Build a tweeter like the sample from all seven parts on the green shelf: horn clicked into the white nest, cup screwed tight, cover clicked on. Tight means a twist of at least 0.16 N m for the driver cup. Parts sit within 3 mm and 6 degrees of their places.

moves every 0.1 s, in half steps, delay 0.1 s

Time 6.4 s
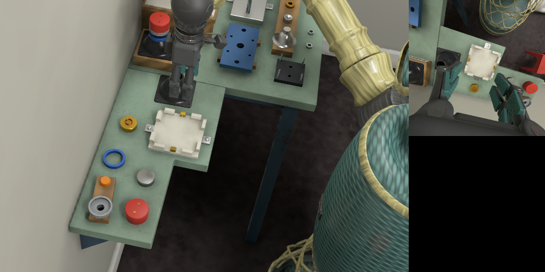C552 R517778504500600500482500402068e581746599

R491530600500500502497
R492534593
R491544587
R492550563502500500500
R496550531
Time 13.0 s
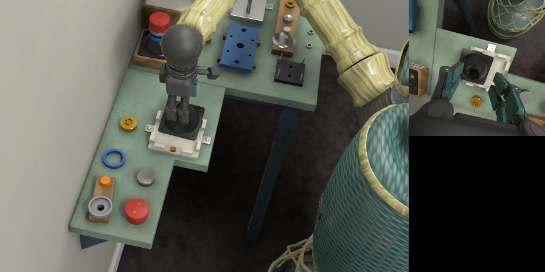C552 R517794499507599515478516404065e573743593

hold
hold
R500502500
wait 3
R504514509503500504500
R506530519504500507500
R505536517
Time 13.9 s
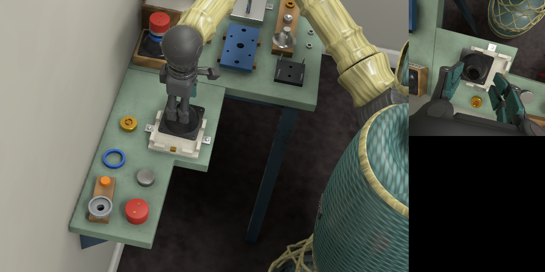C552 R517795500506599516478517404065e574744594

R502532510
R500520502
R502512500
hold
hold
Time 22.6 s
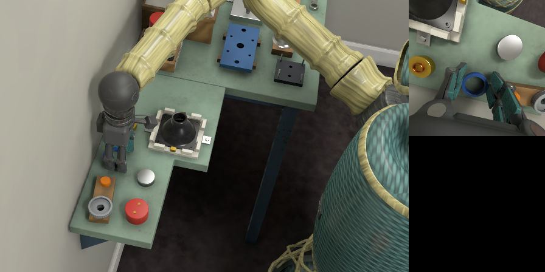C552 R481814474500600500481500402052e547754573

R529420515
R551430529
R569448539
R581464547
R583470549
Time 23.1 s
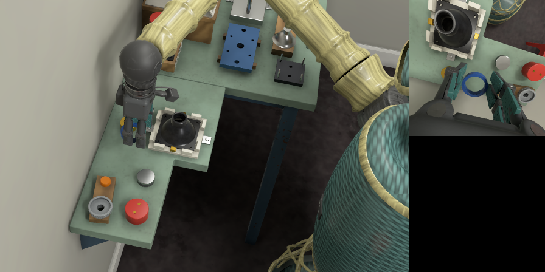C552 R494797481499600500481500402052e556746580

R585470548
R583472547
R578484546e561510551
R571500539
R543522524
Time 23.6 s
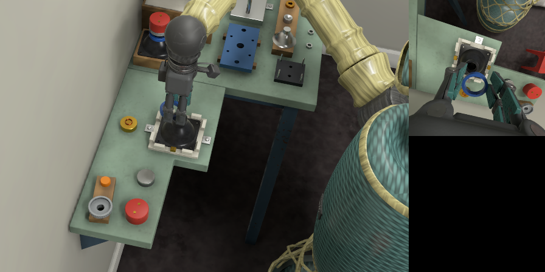C552 R516790493499600500481500402052e574745595

R516532509
R502528500
R500516498
hold
hold
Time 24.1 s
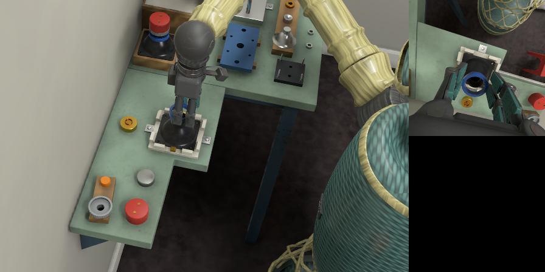C552 R520796495500600500481500402052e578749599

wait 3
R500508500
R498516500
R498516498
R500512498
hold
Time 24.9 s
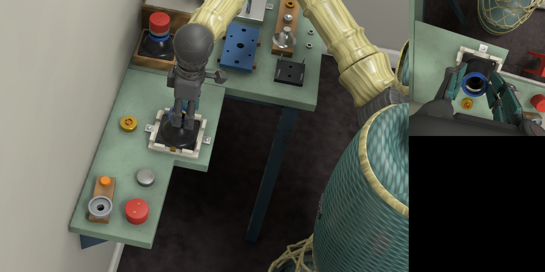C552 R519799496500600500481500402052e578750599

R502502498
R502502500
hold
R500504500
R500506498
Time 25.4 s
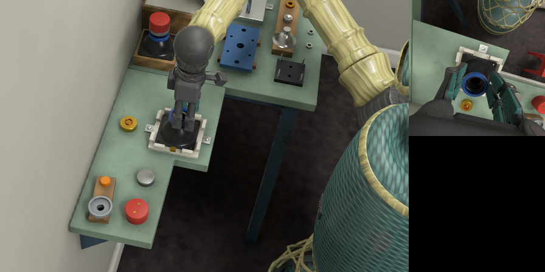C552 R520800496500600500481500402052e578750600

hold
hold
hold
R500510500
R500520500
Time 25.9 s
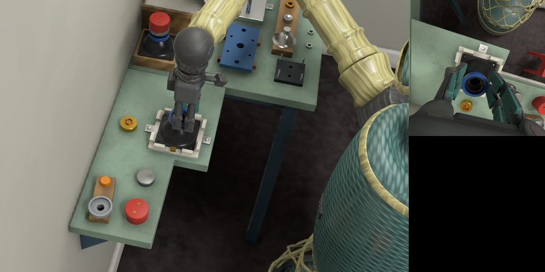C552 R520801495500600500481500402052e578751600

R500520500
R500512500500500500515
hold
hold
hold
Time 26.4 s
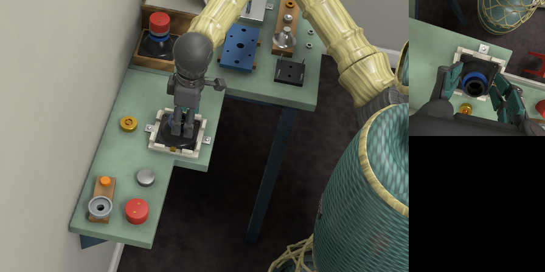C552 R520805495500600500481500402067e578752600

hold
R500500498
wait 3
R500476500
R497456495
R478456470
R458470443e444478452
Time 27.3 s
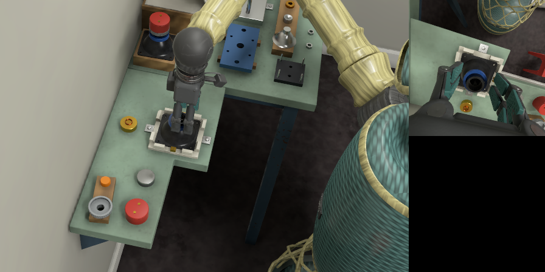C552 R519800495500600500481500402068e578750599

R443486426e426482437
R439498420e423486432
R439504418
R437508417
R437508417
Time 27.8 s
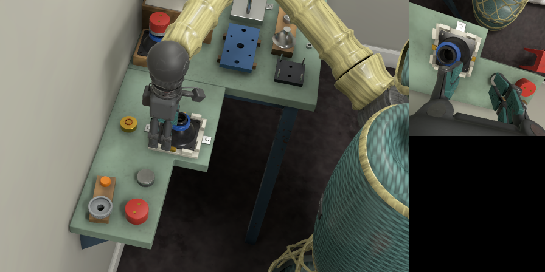C552 R505796476501600500481501402068e559745582

R437506419
R437504417
R437506417
R437506417
R439508420
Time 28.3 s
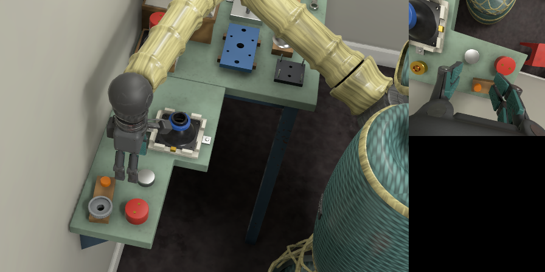C552 R487798454501600501481501402068e542742560

R445518427e455516427
R453528440
R471534465
R489530488
R500522500
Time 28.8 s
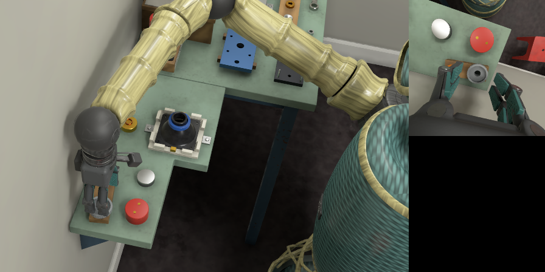C552 R474803437501600501481501402068e531746542

R500514502
hold
hold
hold
hold
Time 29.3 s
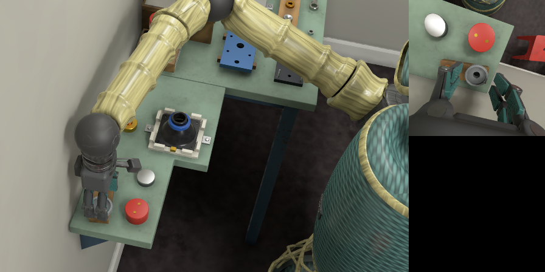C552 R474807437500600500481500402068e530747542

R500514498
R498526500
R498526500
R500518500
R502510498
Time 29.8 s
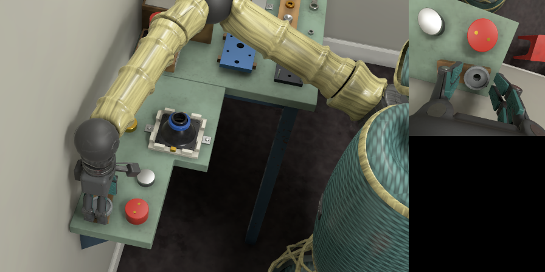C552 R474811437500600500481500402068e530749542

R500506500
R500504500
hold
R500500500500498500475
hold
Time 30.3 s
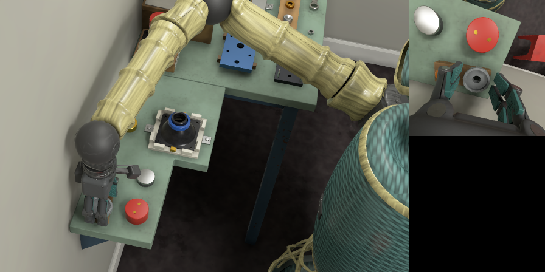C552 R474813437500600500481500402067e530750543

hold
hold
hold
hold
R502478500
R505456507
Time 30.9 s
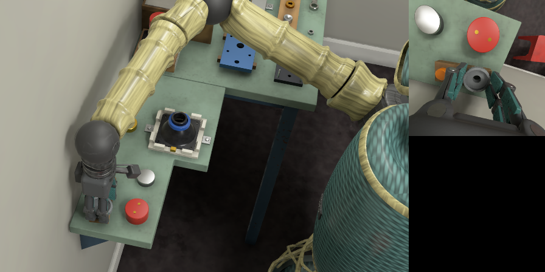C552 R474813437500600500482500402051e530750543

R522450530500488500500
R542456557500476500500
R552464575500468500500
R556470579500466498500
R558472578500466498500
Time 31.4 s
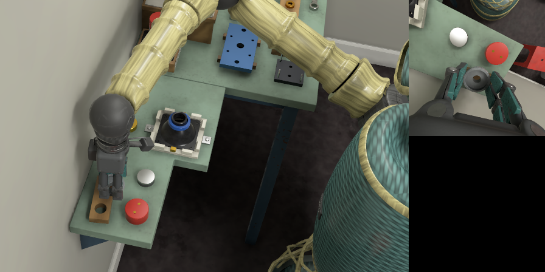C552 R481801448499600500497500400051e537746554

R559474580502466498500
R557474581502464498500
R556474579502464498500e556512577
R557472581502466500500e557516572
R557474581502466500500
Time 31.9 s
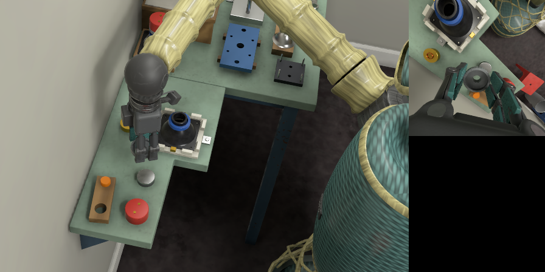C552 R497794469500600499530500404051e552747576

R558474578502464498500
R558476578502464498500
R554486575502464498500
R548500566502462498500
R529518541500462498500
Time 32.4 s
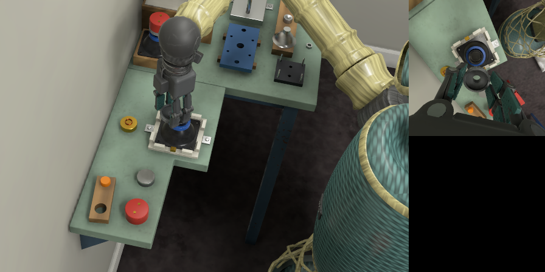C552 R512788490499600500559500419051e569751594

R511530516500464500500
R500528502502474500500
R500516498502486500500
hold
hold
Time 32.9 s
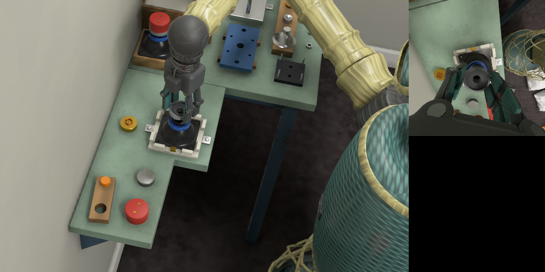C552 R516794496500600500578500438051e574756599

hold
hold
hold
R498512502
R498524502
R498522502
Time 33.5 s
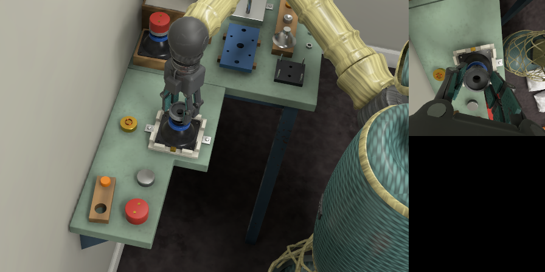C552 R516795496500600500579500438051e574756599

R500512500
R500506500
hold
R498504500500500500500
hold
R500504500500508500500e498508500
R500502498500544500500e500498500
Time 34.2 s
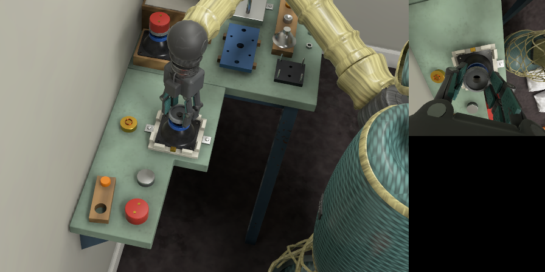C552 R516798496500600500578500438051e574758600

R502502498500584500500
R502502498500602500500
R502502498500604500500e508480498
R500502498500606500500
R500502498500606500500
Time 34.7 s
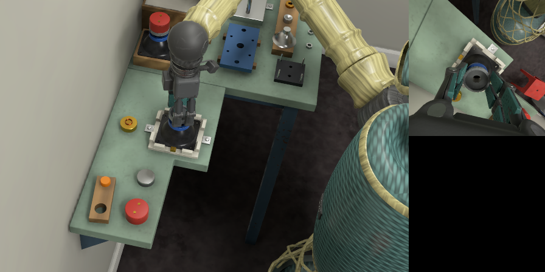C552 R516798496500600500509500400051e575754599

R500502498500606500500
R500502498498606500500e510478498
R500502498498604500500
R498502498500606500500
R498502498500606500500e509478496
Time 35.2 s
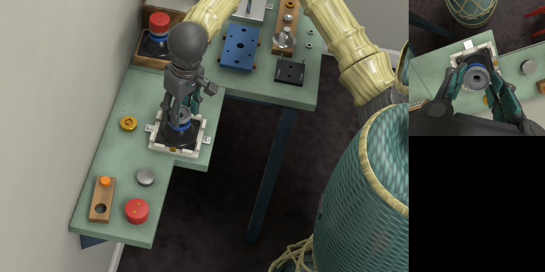C552 R516798496500600500421500438051e578747598

R498502498498604500500
R498502500498604502500
R498502500500606502500
R498502500500606500500e509476494
R498502500500606502500
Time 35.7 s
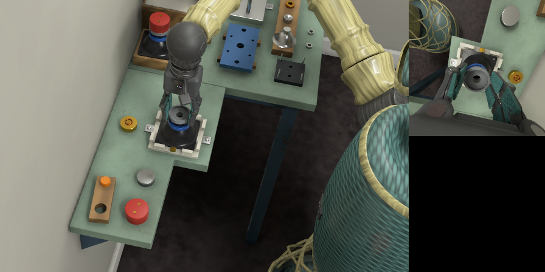C552 R516798496501600500405501533051e581739596

R498502500500604502500
R498502502500604500500
R498502502500606500500e511474492
R498502502500606502500
R498502502500606500500
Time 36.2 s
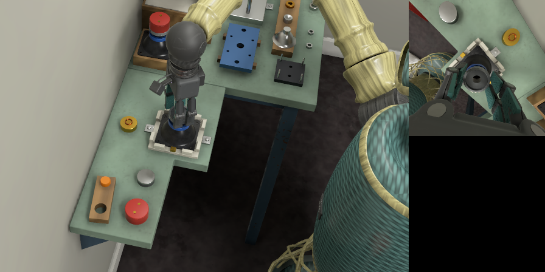C552 R516798496500600500475501597051e584732594

R500502502500606500500
R500502502500604500500e514468487
R500502502500604500500
R500502502500604500500
R500502502500606500500e515464483
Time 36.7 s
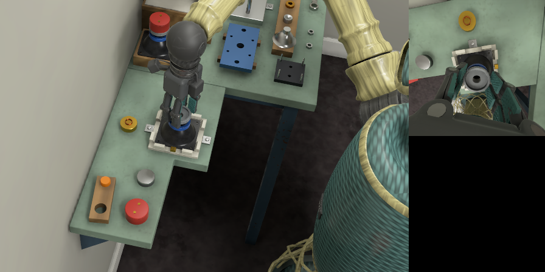C552 R516798496500600500567500574051e588722590

R500502502500608500500
R502502502500610500500
R502502502500608500500e519458474
R502502502502610500500
R502502502502588500500
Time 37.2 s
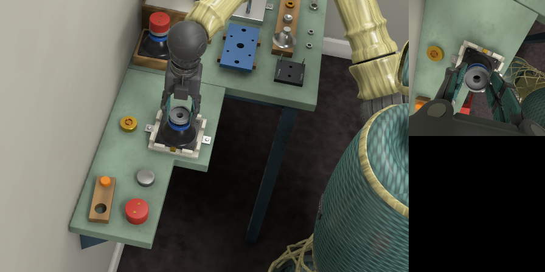C552 R516798496500600499598500481051e592711584

R500502500502546500500
hold
hold
R500502502500500500513
hold
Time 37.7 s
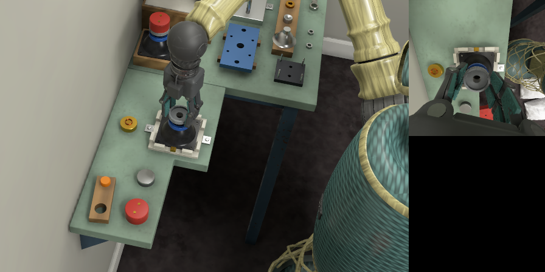C552 R516798496500600500588500452051e594705580

hold
hold
R500498498502494500500e496506503
R500500498502456500500e489524516
R498500498500414500500
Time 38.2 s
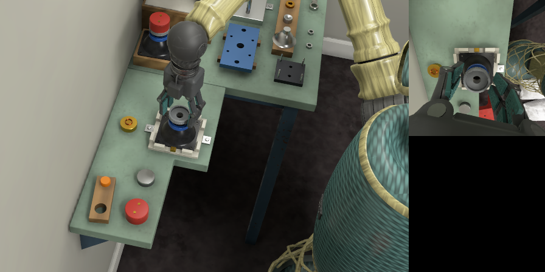C552 R516798496500600500590500457065e594706581

R498498500500394500500
R500500498500392500500
R500500498500392500500e481548528
R500500498500392500500
R498500500500392500500
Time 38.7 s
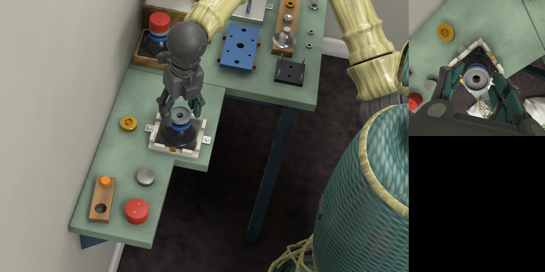C552 R516798496500600500586500552065e590717588

R500500498500394500500
R499500496500396500500e483540518
R500500498500396500500
R500502498500394500500
R499500496500394500500
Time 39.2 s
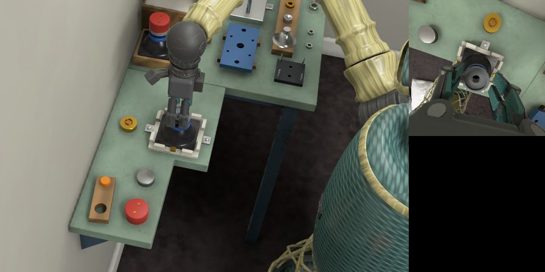C552 R516798496500600500503500600065e585728593

R500500498500396500500e486534511
R502500498500394500500
R502500500500394500500
R502500498500394500500e487532509
R502500498502394500500
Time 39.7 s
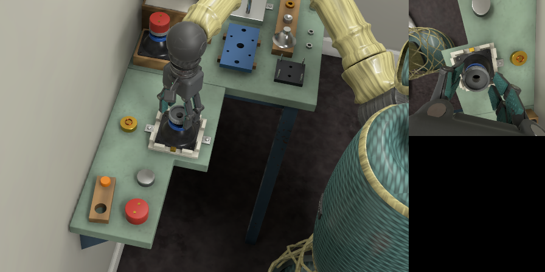C552 R516798496500600499418500557065e582736596

R500500498500396500500
R502500498500396500500e489530508
R502500500500394500500
R500500500500394500500
R502500500500396500500
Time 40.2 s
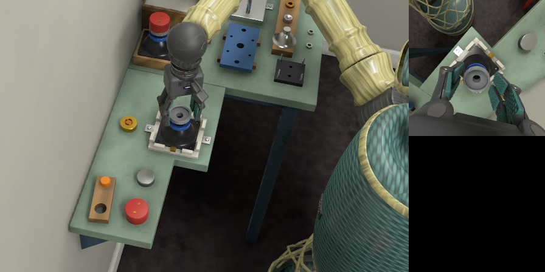C552 R516798496500600500408500462065e579744598

R502500500500394500500e489532506
R502500500502394502500
R500502500502394502500
R502500500500394500500
R500500500500396498500e491528504
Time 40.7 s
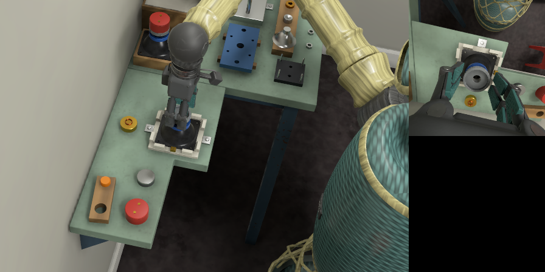C552 R516798496500600500482500402065e577751599

R500500502500394500500
R500500500502394500500
R500498500502394500500e488526500
R498500498500410500477
R498502500500452500500
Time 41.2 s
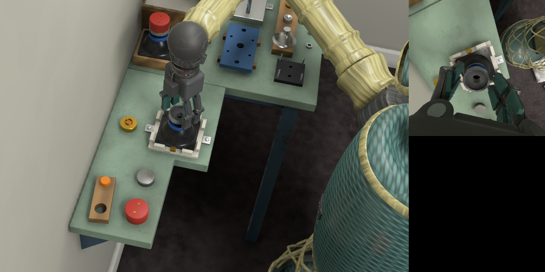C552 R516798496500600500572500431064e574758600

hold
hold
hold
hold
R500500500500544502500
R502500500500588500500
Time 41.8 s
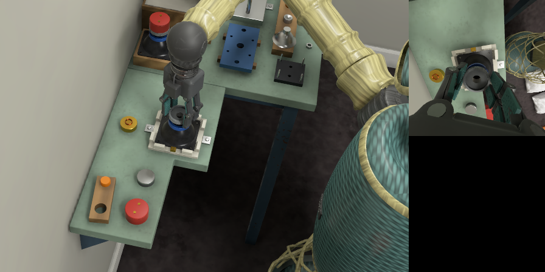C552 R516798496501600500578499438052e573760600

R502500498500606500500e508478498
R502500498500608500500
R500500498500606500500
R500500498500604500500
R500500498500604500500e508480498
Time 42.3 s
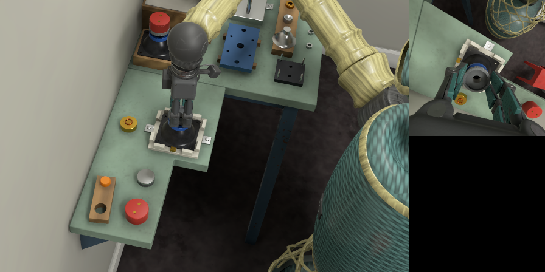C552 R516798496500600500491500400052e576753599

R500500498500606500500
R500500498500606500500
R500500498500606500500
R498500498500606500500e507478496
R498500498500606500500
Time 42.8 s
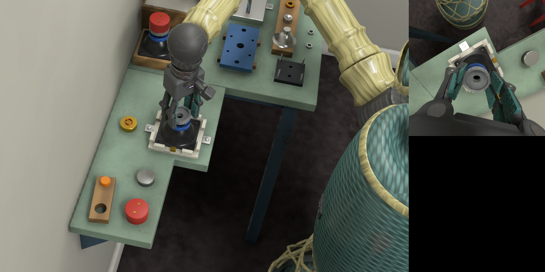C552 R516799496500600500412500453052e578746598

R498500500498604500500
R498500500498604500500
R498500500500606500500e509476494
R498502500500606500500
R498502500500606500500
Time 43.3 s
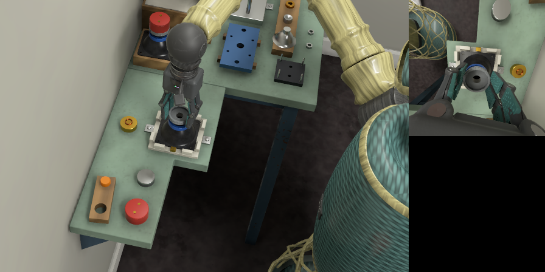C552 R516799496500600500412500548052e581739596

R498502500500606500500
R498502500500606500500e511474492
R498502502500606500500
R498502502500606500500
R498502502500606500500
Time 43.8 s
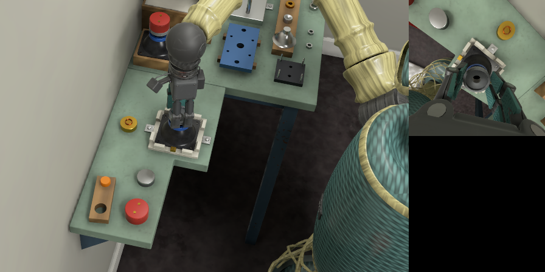C552 R516799496500600500493500600052e584731594

R500502502500606500500e514470489
R500502502500604500500
R500502502500604500500
R500502502500606502500e515464485
R500502502500608502500
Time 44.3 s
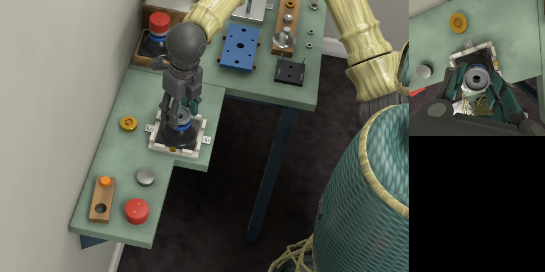C552 R516799496501600500579500561052e588721590

R500502502500608500500
R500502502500610502500
R500502502500610502500e519456472
R500502502500588502500
R500502502500546502500
